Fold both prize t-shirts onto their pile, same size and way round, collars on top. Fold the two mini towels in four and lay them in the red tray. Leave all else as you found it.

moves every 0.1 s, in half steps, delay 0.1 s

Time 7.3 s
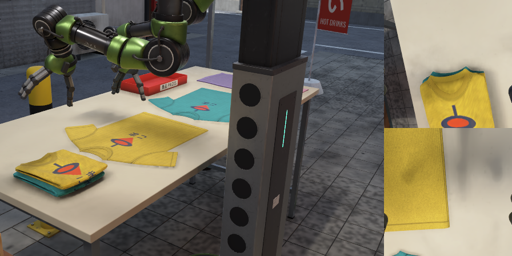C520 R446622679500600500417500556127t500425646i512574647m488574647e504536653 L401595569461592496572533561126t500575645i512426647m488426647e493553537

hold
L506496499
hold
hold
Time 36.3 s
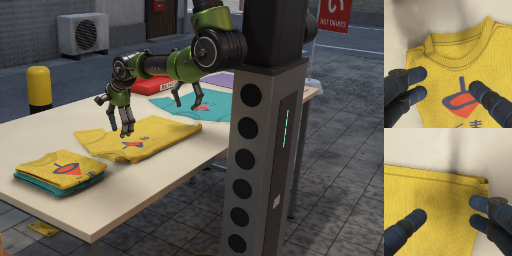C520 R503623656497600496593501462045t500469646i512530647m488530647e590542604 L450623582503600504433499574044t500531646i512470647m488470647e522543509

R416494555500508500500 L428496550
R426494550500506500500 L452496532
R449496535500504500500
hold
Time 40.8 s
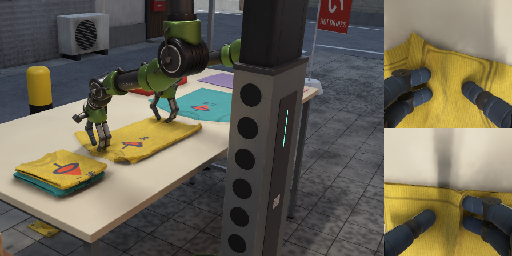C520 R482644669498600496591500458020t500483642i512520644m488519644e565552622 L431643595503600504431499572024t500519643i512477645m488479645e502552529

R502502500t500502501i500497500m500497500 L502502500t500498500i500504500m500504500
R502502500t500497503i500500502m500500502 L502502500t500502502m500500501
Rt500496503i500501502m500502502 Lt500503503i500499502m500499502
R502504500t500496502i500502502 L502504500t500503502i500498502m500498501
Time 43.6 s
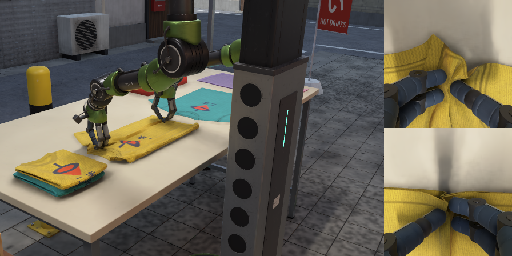C520 R481644669497600496591501458005t500489643i512510644m488511645e565552622 L431643595502600504431498572005t500511644i512490645m488489645e502552529

Rt500505498i500497500m500495499 Lt500494498i500502500m500504499
Rt500506497i500496499m500494498 L501504498
R502504500t500511495i500492497m500491496 Lt500491496i500506498m500508497
Rt500513494i500490497m500490496 L502504500t500488494i500509497m500510496
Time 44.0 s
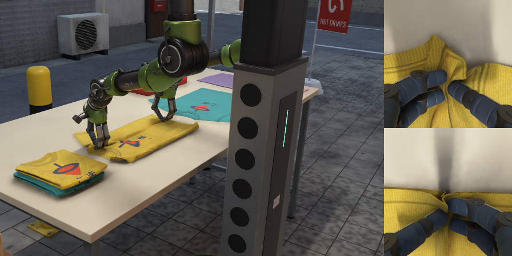C520 R482644669497600496591501458000t500492642i512508643m488507644e565552622 L431644595502600504431498572000t500508643i512491644m488491645e502552529

Rt500513494i500490497m500490496 Lt500485492i500511495m500512495
R501504498m500489496 L502506500i500512495m500512495
Rt500513493i500490496m500489495
hold
Rt500514493i500490496m500489495
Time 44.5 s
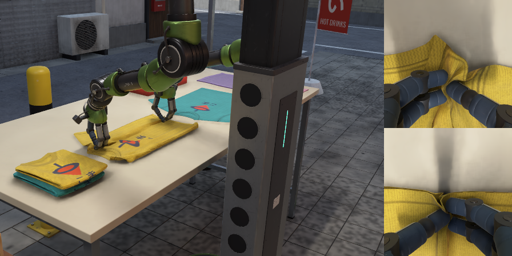C520 R482644669497600496591501458000t500493642i512506644m488506644e565552622 L431644595502600504431498572000t500507642i512492644m488493644e502552529

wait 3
R501490498 L502488500500502498500
R503476497500498500500 L503474497
R507460494 L507460496500502498500
R511452493m500488495 L511452493500504498500t500485492
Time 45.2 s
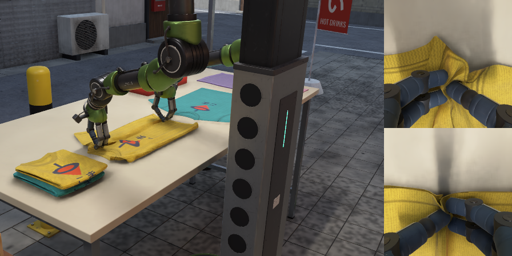C520 R482642669497600496591501458000t500494642i512506644m488506644e567552621 L431641595503600504431499573000t500507642i512492644m488494644e503552528

R516448490500496500500i500489495 L516448490
R520448487 L518448488502504500500
R521448485500496500500 L523448484500504500500
R523448484 L523448482500506500500
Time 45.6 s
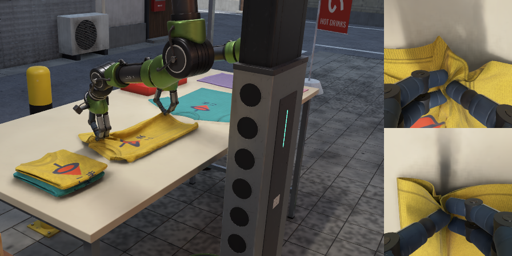C520 R484633668498600496592501460000t500494642i512506644m488506645e571551618 L433633593503600504433499574000t500506642i512492644m488494644e507551525

R526446481500498500500 L526446481500506500500
R528446481500496500500 L526446481500506500500
R530448479 L532448478500506500500
R534450478500496500500 L534450478
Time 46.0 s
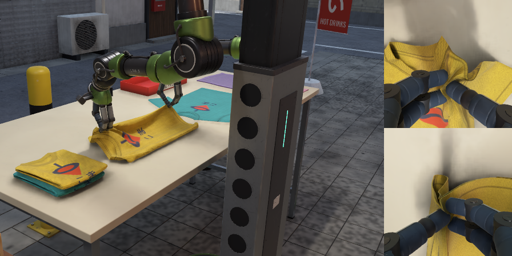C520 R488625665498600496592501461000t500494642i512506644m488506645e576549615 L437625591503600504435499576000t500506642i512492644m488494644e511550521

R535450475500496500500 L535450475500504500500
R537450475 L537450475500504500500
R537452475500496500500 L537452475500506500500
R539454474 L539454474500506500500
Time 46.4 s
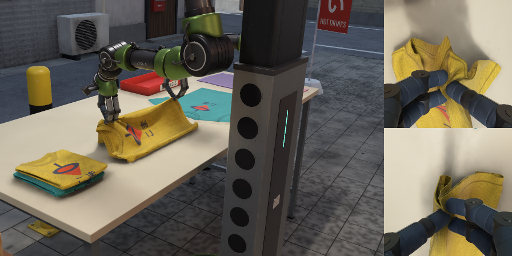C520 R494616661497600496593501464000t500494642i512506644m488506645e584546609 L443615586503600504437499578000t500506642i512492644m488494644e519546515

R539456472500496500500 L539456472500506500500
R541458472500496500500 L541458472500506500500
R541462472 L541462472
R541464472500496500500 L541464472500504500500
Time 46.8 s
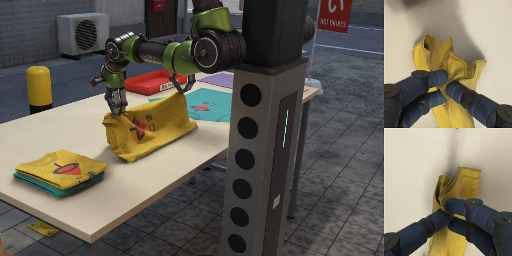C520 R500609657497600496594501465000t500494642i512506644m488506645e589543606 L449609582503600504440499580000t500506642i512492644m488494644e523544511

R541466472 L539466472500504500500
R539470472500496500500 L539468472500506500500
R539474474 L539474474500506500500
R537476475498496500500 L539478474500506500500
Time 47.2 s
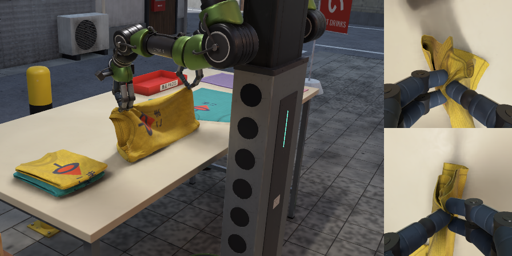C520 R507603652497600496594501467000t500494642i512506644m488506645e596538601 L456603578503600504442498581000t500506642i512492644m488494644e529539505

R537478475 L537480475500506500500
R533482476 L534480478
R523488484500498500500 L523486484
L513494493500502498500
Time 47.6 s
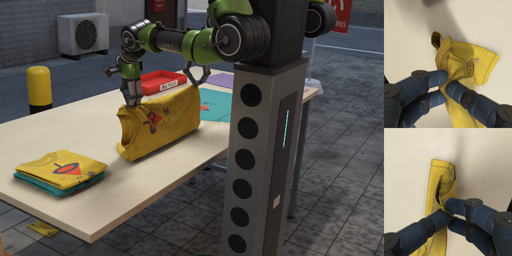C520 R514599647497600496595502469000t500494642i512506644m488506645e603531595 L463599573503600504445498583000t500506642i512492644m488494644e535533499

hold
L498500500
L498500500500500500500
L498500500
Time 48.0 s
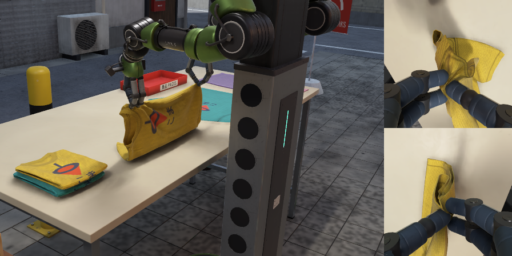C520 R515599646497600496595502470000t500494642i512506644m488506645e603531594 L464598572503600504446499584000t500506642i512492644m488494644e536533499

R500500500
hold
hold
hold
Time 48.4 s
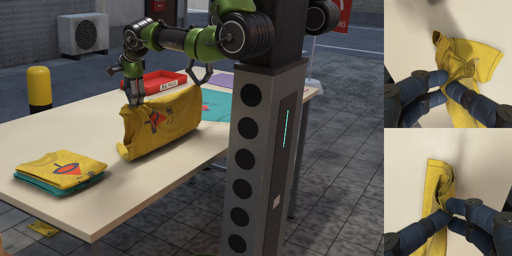C520 R515599646497600496595502470000t500494642i512506644m488506645e603531594 L464598572503600504445498584000t500506642i512492644m488494644e536533499

L499502502
R499502502
hold
L498500500
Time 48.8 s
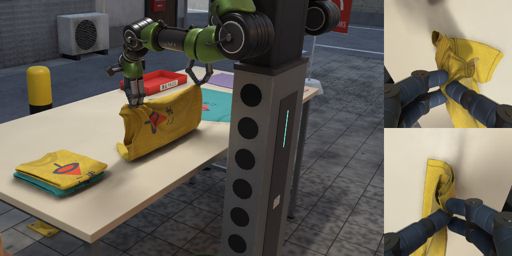C520 R515599647497600496595502470000t500494642i512506644m488506645e603531594 L464599573503600504445498584000t500506642i512492644m488494644e535533499

hold
hold
hold
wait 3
R501504498496500493500 L502504500497498495500
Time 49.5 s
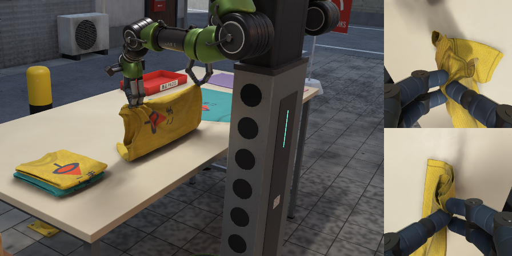C520 R515599647497600496595502470000t500494642i512506644m488506645e602531594 L464599573503600504445498584000t500506642i512492644m488494644e536533499

R505508495492500485500 L505510497491498488500
R509512494487500480500 L509514494487496480500
R511516493486502477500 L510516491484496477500
R511518493484502475500 L512518491482494475500
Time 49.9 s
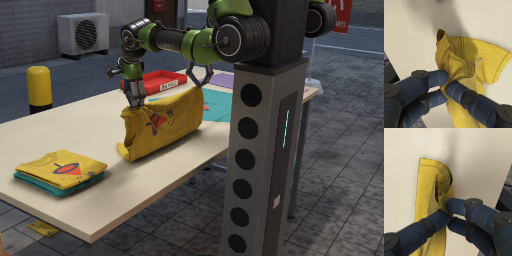C520 R516600646505599491595493470000t500494642i512506644m488506645e601533597 L465600572510599499444506583000t500506642i512492644m488494644e534535501

R511518493483502473500 L512518491482494475500
R513518493483500473500 L513518493482494475500
R511518493484500475500 L512518491482496475500
R510518491484500477500 L510518491484496477500
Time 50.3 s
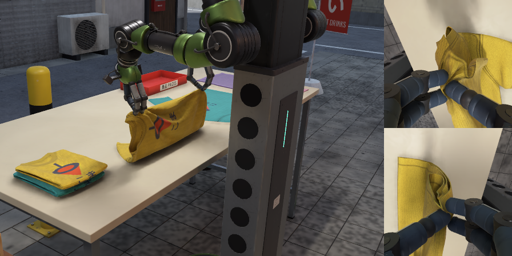C520 R519604644521596481592474471000t500494642i512506644m488506645e594539602 L468604570526596489444525579000t500506642i512492644m488493644e528540506

R508514492487500478500 L509516494487496480500
R507510494 L507510496490496486500
R503504497496500493500
hold
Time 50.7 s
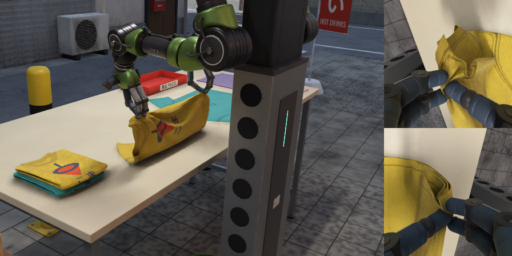C520 R520606643530592475589464473000t500494642i512506644m488506645e591542605 L469606569535592483445535576000t500506642i512492644m488493644e526542509

L500500498
hold
hold
hold
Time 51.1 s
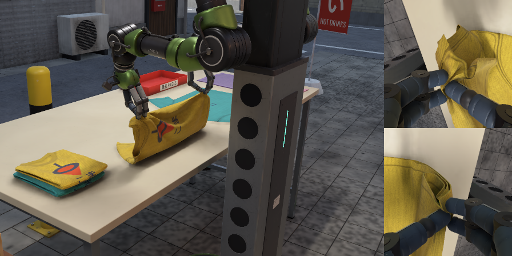C520 R520606643530592475589463472000t500494642i512506644m488506645e591542605 L469606569536592483445535576000t500506642i512492644m488493644e525543510

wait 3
R491502506 L491502506502502501500
R483504514500500502500 L482504512503502503500
R474506520503500503500 L474506519503504505500
R470508521503500505500 L470508521503504505500
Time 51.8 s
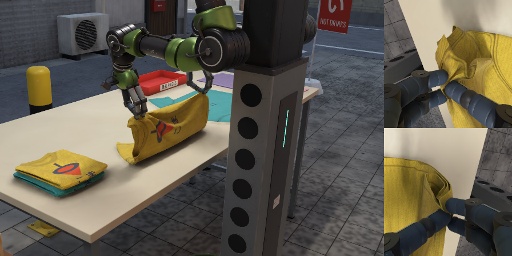C520 R518606644530592475589464472000t500494642i512506644m488506645e590543606 L468606570534592484445534577000t500506642i512492644m488493644e525543511

R468510522504500507500 L468508522505502505500
R468512522504500507500 L468510522506502507500
R468512522504502507500 L468512522506500507500
R468514522506500507500 L466512522504500507500
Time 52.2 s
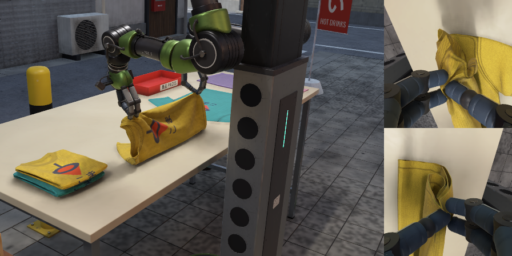C520 R513608648526594477590468472000t500494642i512506644m488506645e586544607 L462608573531594486445530578000t500506642i512492644m488493644e522545514

R466514522506500507500 L466514522504500507500
R467516524503500505500 L466518522503500505500
R467520524 L467522524
R467524524 L466524522502500501500
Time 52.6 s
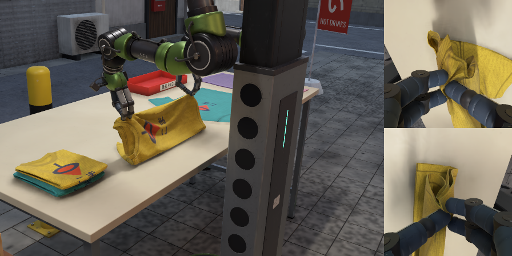C520 R506611652523595479591472471000t500494642i512506644m488506645e581547611 L456611578528595488444526579000t500506642i512492644m488493644e517547517

R466526522500500502500 L466526522
R466528522 L466528522
R468530522 L467528524
R468530522 L468530522
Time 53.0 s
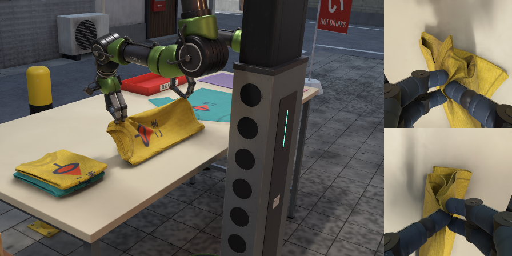C520 R501616656522595479591472471000t500494642i512506644m488506645e575549614 L450616582528595488444526579000t500506642i512492644m488493644e512550522

R468532522 L468530522
R470532521 L470532519499498502500
R470534521 L472534519
R472532519 L472534519
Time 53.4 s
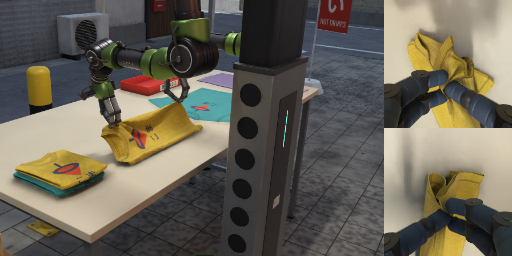C520 R495622660522595479591472471000t500494642i512506644m488506645e570551618 L444622586527596488444526579000t500506642i512492644m488493644e507551526

R472534519 L472534519500498500500
R472532519 L472534519
R474534519500500498500 L474534519
R474532519 L475534518500498498500
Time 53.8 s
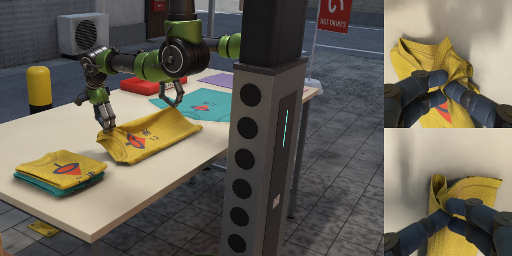C520 R491627663522595479591472471000t500494642i512506644m488506645e565552621 L440627589527595488443526578000t500506642i512492644m488493644e502552529

R475534516500500498500 L475532518
R477532516500500498500 L477532516498500499500
R477532516500500498500 L477532516498500499500
R479530515500500498500 L477530516498500499500
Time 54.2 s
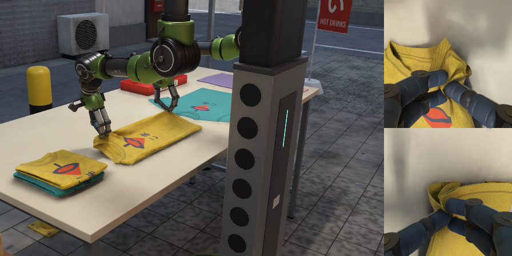C520 R486633666524595479591470471000t500494642i512506644m488506645e559553625 L436633592529595487443528577000t500506642i512492644m488493644e497553534

R479530515500500498500 L479530515499500496500
R481528515500500498500 L478528513
R480526513498500499500 L480526513500500498500
R482524512498500499500 L482524512
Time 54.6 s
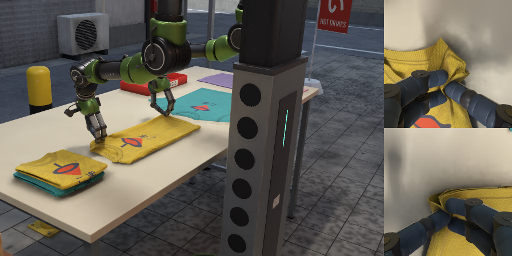C520 R483638669525594478590469471000t500494642i512506644m488506645e553553629 L432638594531594486444529577000t500506642i512492644m488493644e491553538

R487516507
L495508503
R500500500 L500500500500500500500
hold
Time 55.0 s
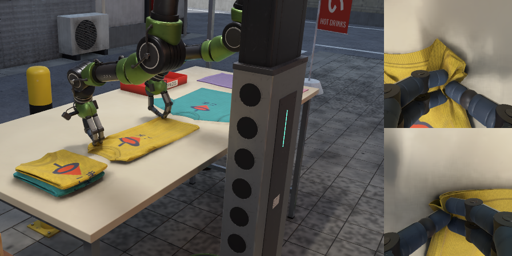C520 R480641670526594477590468471000t500494642i512506644m488506645e549553632 L430641596531594486444530577000t500506642i512492644m488493644e487553541

hold
hold
hold
hold
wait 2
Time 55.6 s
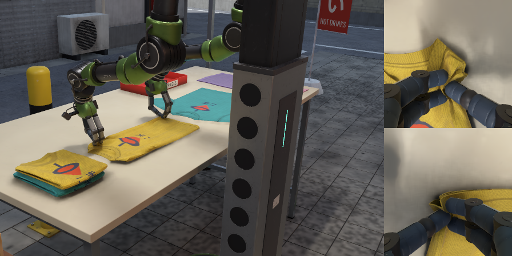C520 R481641670526594477590468471000t500494642i512506644m488506645e549553632 L430640596531594486444530577000t500506642i512492644m488493644e487553541

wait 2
Rt500511495i500491497m500491496 Lt500489494i500510496m500509496
R500498500t500502499i500499500m500499499 L500498500t500498499i500502499m500501499
R498498500t500490503i500510502m500510502 L498496500t500510503i500492502m500491502
R497496503t500490503i500509502 L496496501t500511503m500490502
R497494503t500483503i500515502m500516502 L497494503t500518503i500486502m500485502
R497494503t500493502i500506501m500506501 L497494503t500508501i500494501m500493501
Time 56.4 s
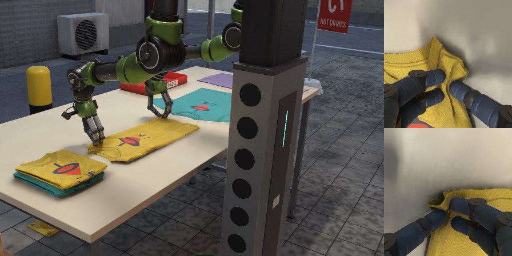C520 R480640670526594477590468471008t500487644i512512646m488512646e549553632 L429640596531594486444530577008t500513644i512487645m488488646e487553541

R497492503t500490500i500510500m500510500 L497492503t500509501i500491501m500491501
R496488501t500496500i500504500m500504500 L496488501t500504500i500496500m500496500
R496478501t500493500i500508500m500508500 L498478500t500507500i500492500m500493500
R498466500t500497500i500504500m500504500 L500466500t500503500i500496500m500497500
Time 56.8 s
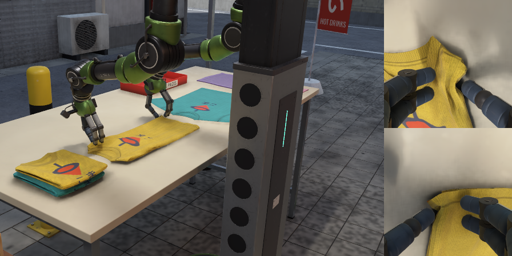C520 R479639671526594477590468471030t500476645i512522646m488523647e548553633 L428639597531594486444530577030t500524646i512478647m488477647e486553542

R502450500t500494500i500507500m500507500 L502450500t500506500i500493500m500494500
R505438497t500495500 L503440497m500495500
R505450497 L503450497
Rm500501500
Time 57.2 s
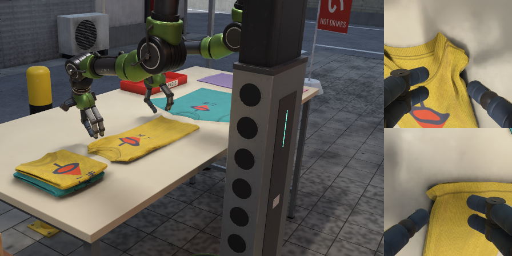C520 R479631671526594477590468471044t500469645i512530647m488530647e551553631 L428631597531594486444530577043t500531646i512470647m488471647e489553540

R502492500500500498500
R500498500
hold
hold
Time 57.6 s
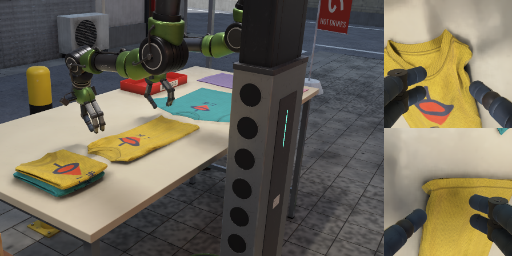C520 R479629671527594477590467471045t500468645i512531647m488530647e551553631 L428629597531594486444530577045t500532646i512469647m488469647e489553540

hold
hold
R503498497 L503498497
R503498497
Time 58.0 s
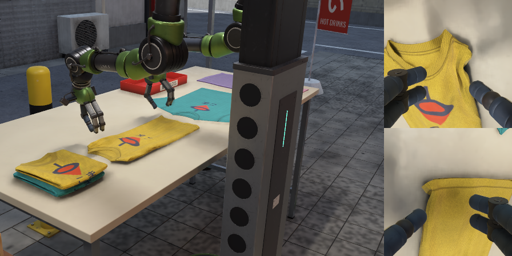C520 R479629671527594477590467471045t500468645i512531647m488530647e551553631 L429629596531594486444530577045t500532646i512469647m488469647e489553540

hold
hold
hold
R493494487500488502500t500499500m500501500 L519494504500512502500t500501500
R485488473499476504500i500501500 L537488510503524503500i500499500m500499500
